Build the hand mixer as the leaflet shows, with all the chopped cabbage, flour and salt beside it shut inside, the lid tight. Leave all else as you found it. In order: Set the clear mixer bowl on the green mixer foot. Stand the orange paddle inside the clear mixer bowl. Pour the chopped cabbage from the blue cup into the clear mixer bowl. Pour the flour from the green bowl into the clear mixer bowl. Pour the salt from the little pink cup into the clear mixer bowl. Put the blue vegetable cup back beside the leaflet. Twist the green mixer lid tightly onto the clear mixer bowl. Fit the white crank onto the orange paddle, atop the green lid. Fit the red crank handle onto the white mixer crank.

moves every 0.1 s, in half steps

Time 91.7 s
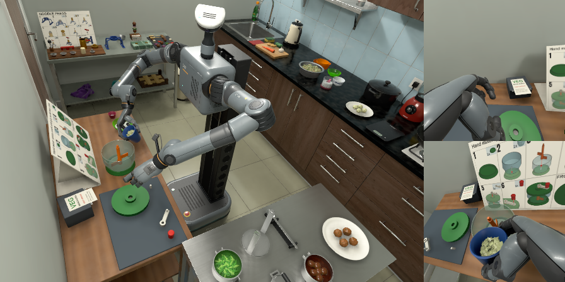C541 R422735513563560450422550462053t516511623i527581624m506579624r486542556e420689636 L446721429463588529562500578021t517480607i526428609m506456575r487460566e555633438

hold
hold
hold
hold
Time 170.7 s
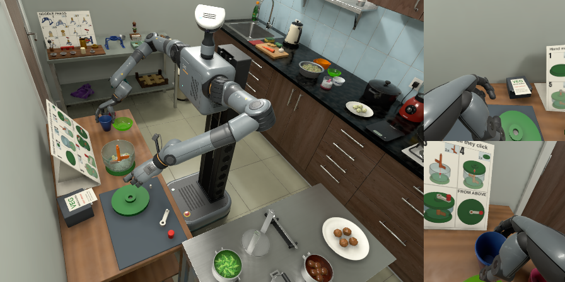C541 R370760566501591458400500498064t517505624i527589625m506583625r487540566e429670654 L446721429463588529562500578021t517480607i526428609m506456575r487460566e555634438

Ri500498499
Ri500497500
Rt500499500i499494500
hold
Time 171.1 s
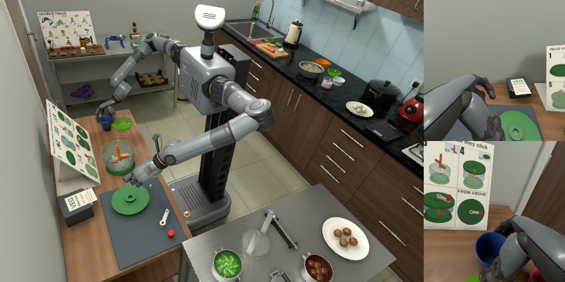C541 R370760566501591457400500498065t517503623i527585625m506583624r487540566e429670654 L446721429463588529562500578021t517480607i526428609m506456575r487460566e555634438

Ri500495500
Rt500505500i500499500m500499500
Rt500511501i500498500m500497500r500500499
Rt500515501i500495500m500495500r500500497
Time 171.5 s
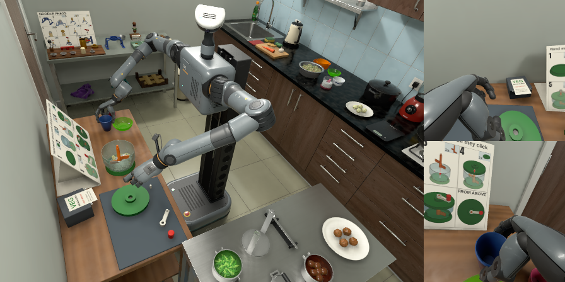C541 R370760566501591457400500498061t517506624i527584625m506583624r487540566e429670654 L446721429463588529562500578021t517480607i526428609m506456575r487460566e555634438

Rt501515500i499493500m500494499
Ri499491500m500493499r500500497
Rr500500497
hold
Rr500500497
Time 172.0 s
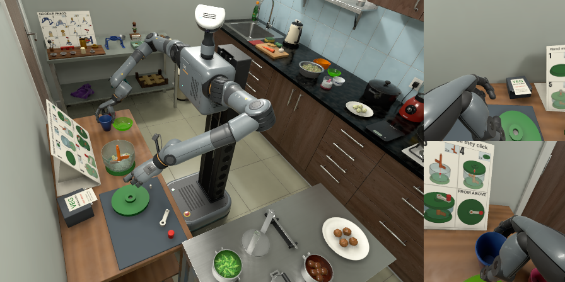C541 R370760566501591457400500498059t517507624i527583625m506582624r487540561e429670654 L446721429463588529562500578021t517480607i526428609m506456575r487460566e555634438

hold
R499496498r500501497
R497484493
R494474485
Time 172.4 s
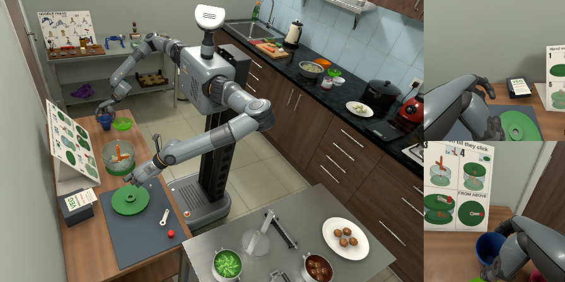C541 R369757565501591458400500498059t517507624i527583625m506582624r487541558e429669654 L446721429463588529562500578021t517480607i526428609m506456575r487460566e555634438

R489478468r500501498
R485488454
R484502452
R487512460
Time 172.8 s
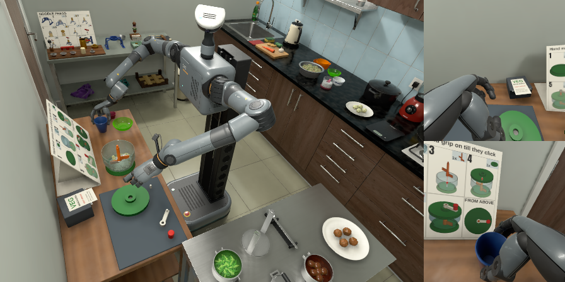C541 R366756556501591458400500498059t517507624i527583625m506582624r486542556e425673650 L446721429463588529562500578021t517480607i526428609m506456575r487460566e555634438

R492518475
R495520489
R500514496
hold
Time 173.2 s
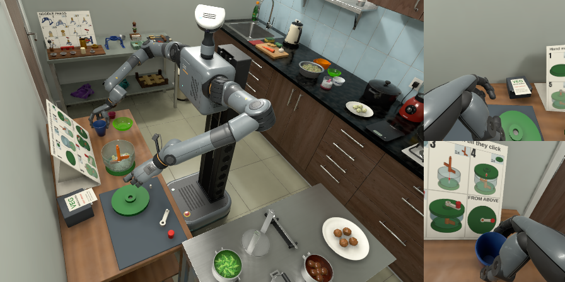C541 R365759553501590457400500498059t517507624i527583625m506582624r486542556e424678647 L446721429463588529562500578021t517480607i526428609m506456575r487460566e555634438

hold
Rt501510500i499494499m500495499
Rt500503500i500498500m500498500
Rt500499500i500501500m500501500
Rt500499500i500501500m500502500
R500500500499500498500t500499500i500502500m500502500
Rt500498500i500502500m500502500
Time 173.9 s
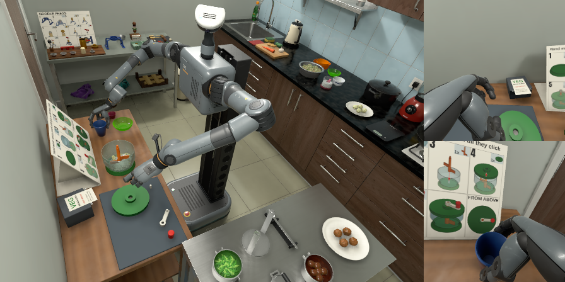C541 R365759553501590457400500498064t516504623i527585625m506584624r486542556e424678647 L446721429463588529562500578021t517480607i526428609m506456575r487460566e555634438

R500500500500500500500t500495500i501507500m500507500r500499502
Rt500489500i501512500m500513500r500499505
Rt500490500i501512500m500514500r500500506
Rt501494500r500499506
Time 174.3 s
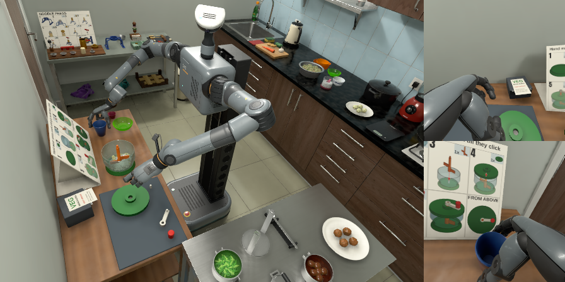C541 R365759553501590457400500498088t516493623i528598625m506598625r487541562e424678647 L446721429463588529562500578021t517480607i526428609m506456575r487460566e555634438

R500500500t501499500r500499505
Rr500499504
hold
hold
Lt500500501i500499502m500500501
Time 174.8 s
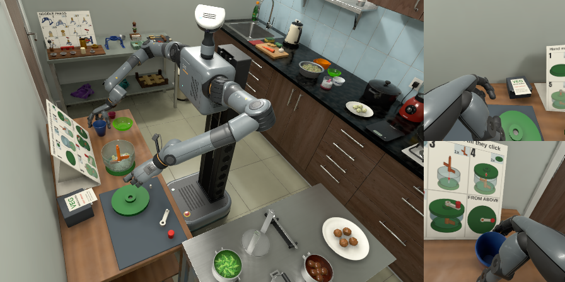C541 R365760553501590457400500498090t517494624i528600625m506600625r487540566e424678647 L446721429463588529562500578021t517480607i526428609m506456575r487460566e555634438

Lt500505508i500492510m500499512
Lt499516515i502479516m500486534
Lt500528513i502473512m500456546
Lt500526506i502479504m500442535
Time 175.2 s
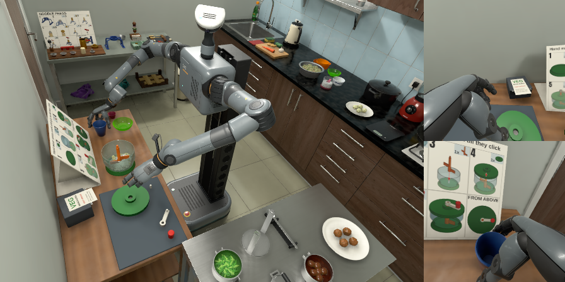C541 R365760553501590457400500498090t517493624i528600625m506600625r487540566e424678647 L446721429463588529562500578068t517501623i528402625m506431619r487460566e555634438

Lm500459515
Lt500508499i501494499m500474501
hold
hold
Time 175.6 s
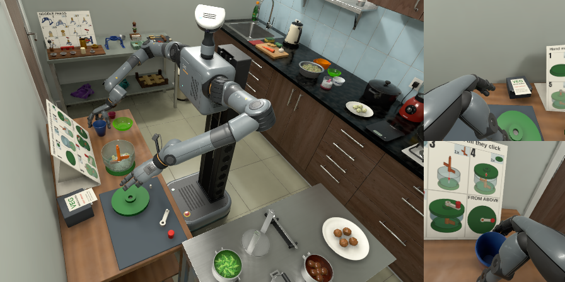C541 R365760553501590457400500498090t517493624i528600625m506600625r487540566e424678647 L446721429463588529562500578096t517513622i529394623m506394625r487460566e555634438

hold
R500484504 L499504503501494497500t500495501i499510501m500507500
R499464507 L498510505502486495500t500490501i499512501m500513500
R498444512 L496516506501478493500t500485501i499512500m500513500
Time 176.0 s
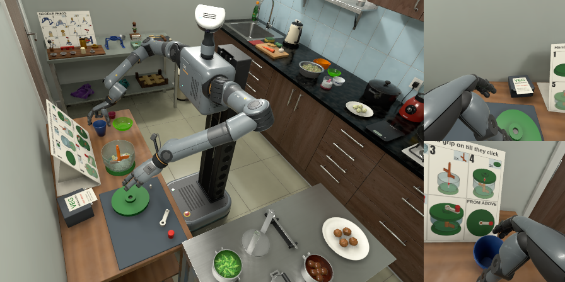C541 R365754555501590457400500498090t517493624i528600625m506600625r487540566e424676649 L446723430463589528556498583085t517505623i528404624m506403624r487460566e553633437

R499428513 L494520507501472491500t500485501i499511500m500512500
R503416507497494499500 L492520508500468489500t500493500i499506500m500506500
R508408499496488500500 L490520508502466488500t500494500i499506500m500505500
R510404492494486500500 L490522508502466488500t500499500i500501500m500501500e439492484
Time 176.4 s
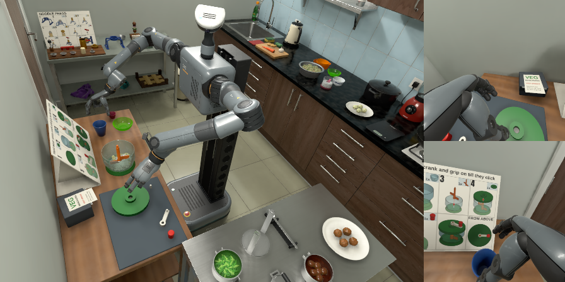C541 R367736556503590456400500493090t517493624i528600625m506600625r487540566e425661652 L444727431465591519535494594065t517494623i527413624m506411624r487460566e544633435

R512404488493484499500 L492524508502468488500t500495500i500504500m500503500r500500499
R512410488493484499500 L492524508502468488500t500498500i500502500r500500501
R511418489493486499500 L492524508502466488500t500497500i500502500m500501500r500500501
R508436492496490500500 L490522508502466488500t499500500m500502500
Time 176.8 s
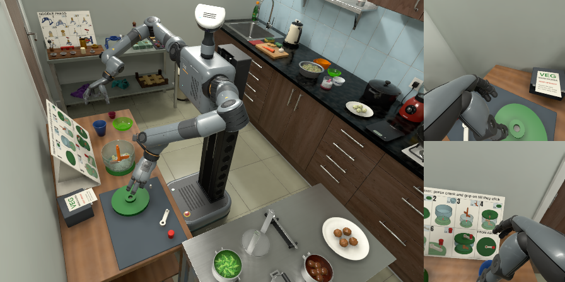C541 R370717553508587452402500482090t517493624i528600625m506600625r487540566e428647654 L443732432468594512509491599060t517491623i527415624m506413624r487460567e530633432

R507456495497492499500 L490522508502466488500t499500500
R503478497 L490524508502468488500t500501500
L490522508502468488500
L490522508502468488500
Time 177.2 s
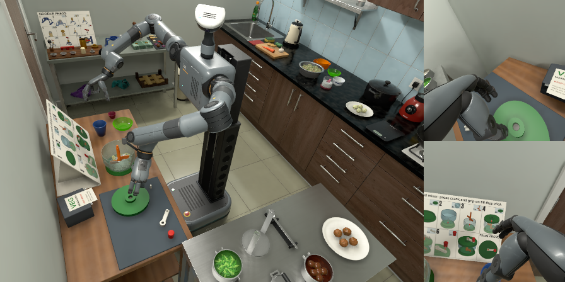C541 R370713553510587452402500480090t517493624i528600625m506600625r487540566e430643654 L441737434474596505484490598060t517492623i527416624m506415624r487460567e517635432

L490524508502466488500
L490524508502466490500e439516510
L492522506502468490500i500499500
L490522506502468488500
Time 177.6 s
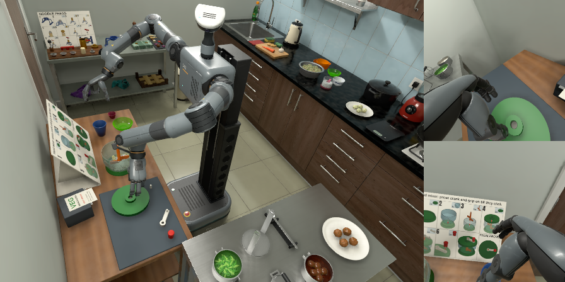C541 R370713553510587452402500480090t517493624i528600625m506600625r487540566e430643654 L439742435481598500459492591060t517492623i527415624m506415624r487460567e504639434

L490524508502468488500
L490522506502468488500
L492522506502466488500
L492522506502466488500
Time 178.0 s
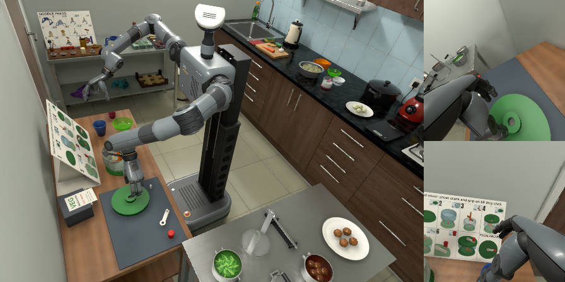C541 R370713553510587452402500480090t517493624i528600625m506600625r487540566e430643654 L437748436490599497436496577061t517492623i527415624m506415624r487460567e494646437

L492524506502468490500
L490524506502468490500
L490522506502468488500
L492522506502468488500
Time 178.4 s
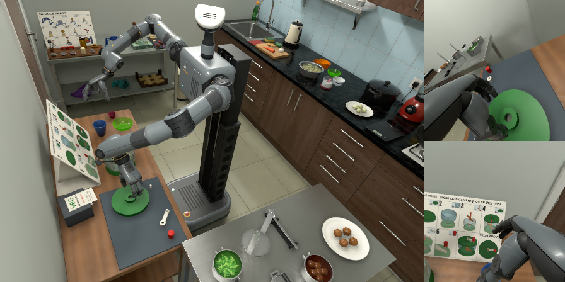C541 R370713553510587452402500480090t517493624i528600625m506600625r487540566e430643654 L435753438499600497419501559061t517492623i527415624m506415624r487460567e486654441

L492520506502472490500
L493516505501478493500
L496512502500484496500
L498506501499490498500
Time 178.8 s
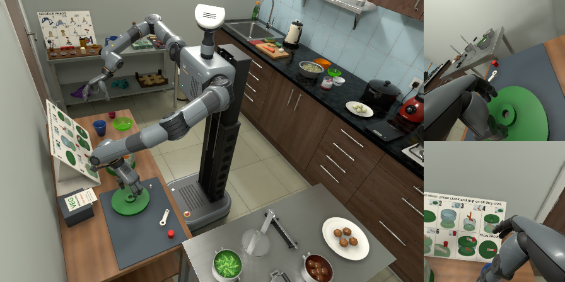C541 R370713553510587452402500480090t517493624i528600625m506600625r487540566e430643654 L434756438504600498411505545061t517492623i527415624m506415624r487460567e481660445

hold
hold
L502500499
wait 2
L500514496
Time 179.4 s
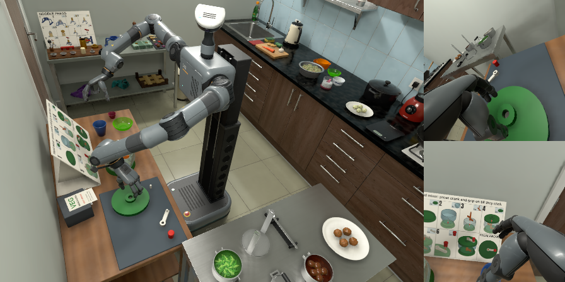C541 R370713553510587452402500480090t517493624i528600625m506600625r487540566e430643654 L434756438504600498411505545061t517492623i527415624m506415624r487460567e481661445

L501530493
L502538495
L500536496
L501532497
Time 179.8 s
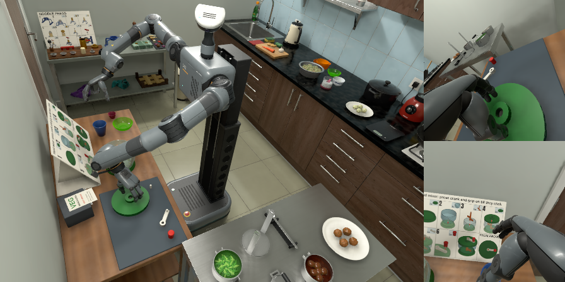C541 R370713552510587452402500480090t517493624i528600625m506600625r487540566e430643654 L434763437504600498411505545061t517492623i527415624m506415624r487460567e480666447

L502526499
L502516499
Lt500499500
L500508500
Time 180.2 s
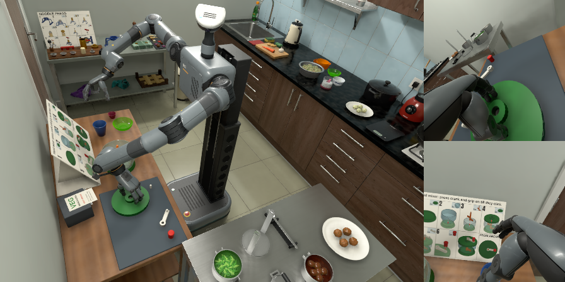C541 R370713553510587452402500480090t517493624i528600625m506600625r487540566e430643654 L435766437503600498411504545061t517492623i527415624m506415624r487460567e480667448

Lt500499500
Lt500496500i500503500m500503500
Lt501494500i499506500m500505500
L502508499499500498500m500505500
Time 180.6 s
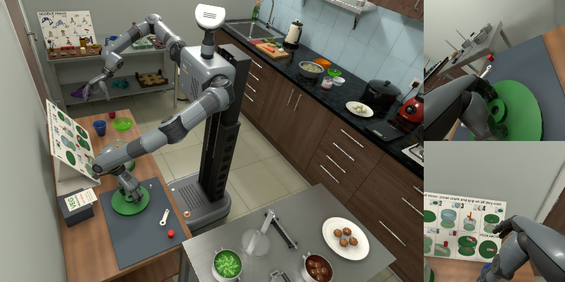C541 R370713553510587452402500480090t517493624i528600625m506600625r487540566e430643654 L434766437503600498411503545057t516490623i527418624m506417624r487460567e480667448

Lt500494500i500505500m500505500
Li500505500m500505500
L506506498i500505500m500505500
Lt501494500i500505500m500501500
